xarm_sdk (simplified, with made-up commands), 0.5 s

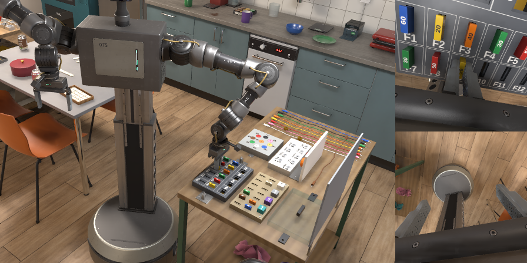R 377 -202 355, 0 0 -100, 0 -100 0, 110. L 229 461 20, 1 0 -100, 86 -50 0, 8. Base. Camera 1693 430 1169, -83 -4 -55, -9 99 6
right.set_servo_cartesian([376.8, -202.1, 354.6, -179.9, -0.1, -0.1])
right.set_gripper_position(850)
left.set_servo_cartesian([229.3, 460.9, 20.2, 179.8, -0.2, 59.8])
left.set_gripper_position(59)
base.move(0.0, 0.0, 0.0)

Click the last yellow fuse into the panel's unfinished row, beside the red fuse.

right.set_servo_cartesian([378.4, -199.7, 355.2, -180.0, 0.0, -0.1])
left.set_servo_cartesian([229.5, 461.1, 20.7, 179.7, 0.3, 59.8])
left.set_gripper_position(168)
base.move(0.1, 0.0, 0.0)
